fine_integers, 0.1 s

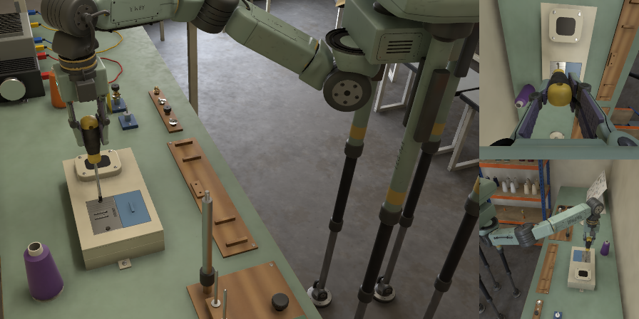R 803 164 1041, 0 0 -100, -96 -28 0, 31. Base. Camera 668 1017 1626, -15 -78 -61, -99 16 4
80262,16361,104070,25138,-18818,-35,3109,0,0,0

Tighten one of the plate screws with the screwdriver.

80454,16624,104070,19954,-24300,-55,2174,5,3,0
